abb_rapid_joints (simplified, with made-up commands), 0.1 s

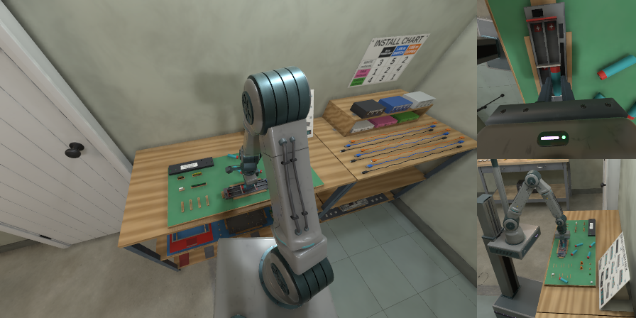R joints -24 29 -11 130 13 22 78, 423 96 44, 0 0 -100, 97 25 0, 17. Torso joints 551. Base. Camera 2 149 720, 66 -1 -75, -2 -100 0
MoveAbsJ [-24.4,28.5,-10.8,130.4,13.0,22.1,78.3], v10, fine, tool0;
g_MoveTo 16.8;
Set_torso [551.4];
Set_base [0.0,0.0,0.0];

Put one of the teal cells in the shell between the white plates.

MoveAbsJ [-24.4,28.6,-10.8,130.1,13.0,22.2,78.3], v20, fine, tool0;
g_MoveTo 31.8;
